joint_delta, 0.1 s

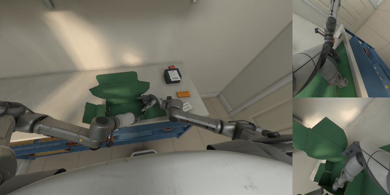R joints 13 44 -57 115 46 -7 87, 474 -20 889, -16 98 -9, 95 13 -27, 70, tips 9 -10 133, 16 104 136, 7 47 81, -11 44 72. L joints 51 51 -110 136 -18 -53 50, 369 52 866, 39 -1 -92, -20 98 -9, 46, tips 12 -8 133, 16 -94 134, 7 -47 81, -11 -43 72. Torso joints 792. Base. Head -8 56. Camera 121 -10 1478, 55 -8 -83, -14 -99 0

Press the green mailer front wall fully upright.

R559535418472543584483504t500501500i491505497m499500500r500500500 L501500501500501501501501t500500500i500499501m501500500r500500500 B500500500 E500499
